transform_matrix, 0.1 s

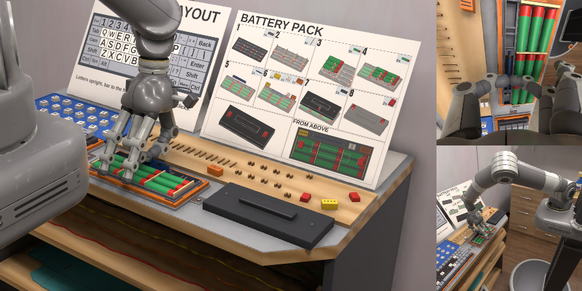R 550 159 31, -15 -3 -99, -99 2 15, 0, tips 0 -11 158, 30 98 175, 0 8 160, -30 99 175. Base. Camera -289 -550 589, 76 49 -43, 55 -83 2
matrix: -0.020 -0.988 -0.153 0.550 -0.999 0.024 -0.029 0.159 0.032 0.152 -0.988 0.031; gripper: 0.000; thumb: 0.000 -0.011 0.158; index: 0.030 0.098 0.175; middle: 0.000 0.008 0.160; ring: -0.030 0.099 0.175
base: 0.000 0.000 0.000

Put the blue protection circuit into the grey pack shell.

matrix: -0.020 -0.989 -0.150 0.550 -1.000 0.023 -0.017 0.161 0.020 0.149 -0.989 0.029; thumb: 0.000 -0.008 0.156; middle: 0.000 0.004 0.158; ring: -0.030 0.098 0.175
